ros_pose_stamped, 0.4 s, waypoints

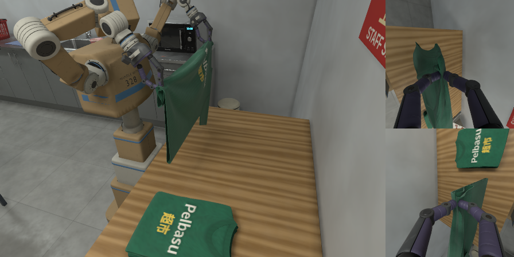R 397 -305 517, 62 1 -79, -79 -1 -62, 1, tips 0 6 143, 0 24 144. L 397 304 517, 61 0 -79, 79 -1 61, 1, tips 0 -6 143, 0 -24 145. Base. Camera 767 -992 845, -30 77 -56, 94 33 -4
right_pose: {position: {x: 0.3972, y: -0.3055, z: 0.5170}, orientation: {x: -0.671, y: 0.666, z: -0.230, w: 0.233}}
right_gripper: {position: 0.0007}
right_thumb: {thumb_x: 0.0000, thumb_y: 0.0064, thumb_z: 0.1427}
right_index: {index_x: 0.0000, index_y: 0.0237, index_z: 0.1444}
left_pose: {position: {x: 0.3966, y: 0.3037, z: 0.5172}, orientation: {x: 0.671, y: 0.668, z: 0.229, w: 0.228}}
left_gripper: {position: 0.0014}
left_thumb: {thumb_x: 0.0000, thumb_y: -0.0060, thumb_z: 0.1428}
left_index: {index_x: 0.0000, index_y: -0.0239, index_z: 0.1446}
base: {forward: 0.0000, left: 0.0000, turn_left: 0.000}

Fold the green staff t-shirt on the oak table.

right_pose: {position: {x: 0.3972, y: -0.3058, z: 0.5168}, orientation: {x: -0.672, y: 0.667, z: -0.227, w: 0.228}}
right_gripper: {position: 0.0000}
right_thumb: {thumb_x: 0.0000, thumb_y: 0.0261, thumb_z: 0.1277}
right_index: {index_x: 0.0000, index_y: -0.0115, index_z: 0.1273}
left_pose: {position: {x: 0.3966, y: 0.3039, z: 0.5170}, orientation: {x: 0.672, y: 0.669, z: 0.227, w: 0.224}}
left_gripper: {position: 0.0000}
left_thumb: {thumb_x: 0.0000, thumb_y: -0.0271, thumb_z: 0.1268}
left_index: {index_x: 0.0000, index_y: 0.0133, index_z: 0.1260}
base: {forward: 0.0002, left: -0.0006, turn_left: -0.001}
